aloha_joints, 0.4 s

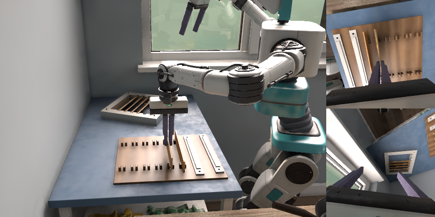R joints 127 35 -89 94 -77 104 -106, 481 -181 388, 33 -8 -94, 26 97 0, 128. L joints 84 71 -90 108 86 -85 -30, 421 361 63, 0 0 -100, 92 38 0, 5. Torso joints 340. Base. Camera 153 1257 572, 28 -88 -38, -95 -31 0
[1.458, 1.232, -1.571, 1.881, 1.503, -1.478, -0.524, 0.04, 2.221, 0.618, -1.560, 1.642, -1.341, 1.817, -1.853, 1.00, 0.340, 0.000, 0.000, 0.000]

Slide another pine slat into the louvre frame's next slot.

[1.567, 1.132, -1.571, 2.005, 1.449, -1.521, -0.367, 0.00, 2.220, 0.619, -1.561, 1.643, -1.342, 1.815, -1.853, 1.00, 0.340, 0.000, 0.000, 0.000]
